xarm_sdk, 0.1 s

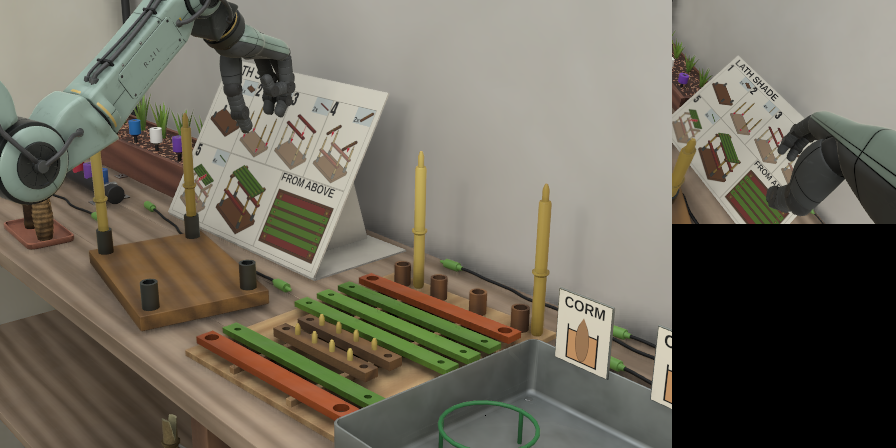R 728 178 250, 17 5 -98, 93 31 18, 52, tips 19 21 148, 31 92 150, 8 92 150, -13 48 80. Base. Camera -71 -1101 585, 56 76 -33, 80 -60 -1
arm.set_servo_cartesian([728.3, 177.6, 250.1, 169.9, 0.4, 108.4])
arm.set_gripper_position(387)
arm.move_thumb(19.1, 20.8, 148.3)
arm.move_index(31.0, 92.2, 149.6)
arm.move_middle(8.1, 92.5, 149.6)
arm.move_ring(-13.4, 48.2, 79.6)
base.move(0.0, 0.0, 0.0)

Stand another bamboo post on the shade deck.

arm.set_servo_cartesian([752.9, 131.0, 253.4, 164.9, 0.8, 102.8])
arm.set_gripper_position(389)
arm.move_thumb(19.2, 20.6, 148.4)
arm.move_index(31.0, 92.3, 149.6)
arm.move_ring(-13.4, 48.0, 79.1)
